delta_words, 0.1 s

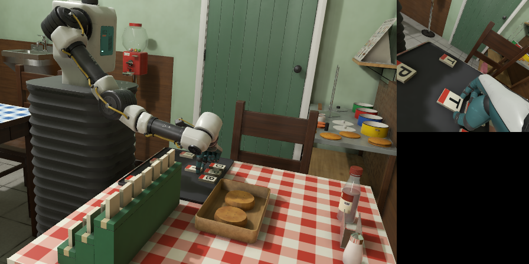R 44 479 1144, -15 99 7, 33 -2 94, 19, tips 15 21 124, 15 66 125, 7 43 71, -10 40 64, -21 39 57. Base. Camera 498, 2 29 96, 100 -7 0

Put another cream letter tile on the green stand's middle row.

R left 2 up 19 near 6 tipright 1 close 15t501517497i502487497m500500497r500500497l501500498 B500500500
